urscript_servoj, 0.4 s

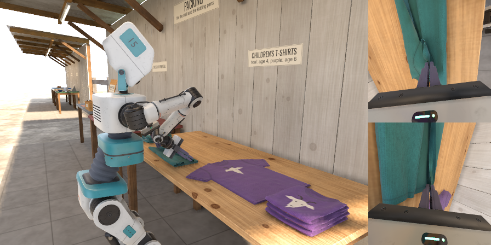R joints 106 -4 -134 124 -142 84 56, 446 -30 31, 79 -1 -62, 62 0 79, 4. L joints 101 79 -118 141 -126 67 -20, 387 290 41, 42 0 -91, -91 0 -42, 4. Torso joints 294. Base. Camera -307 -1262 506, 49 85 -18, 87 -50 0
servoj([1.8451, -0.0674, -2.3369, 2.1593, -2.4757, 1.4604, 0.9706]) # right
rq_move(247) # right
servoj([1.7655, 1.3709, -2.0612, 2.4560, -2.1965, 1.1775, -0.3448]) # left
rq_move(247) # left
set_torso([0.294])
set_base([0.000, 0.000, 0.0000])

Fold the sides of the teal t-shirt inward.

rq_move(207) # right
servoj([1.7655, 1.3711, -2.0612, 2.4562, -2.1974, 1.1775, -0.3443]) # left
rq_move(207) # left
set_base([0.000, 0.000, 0.0002])
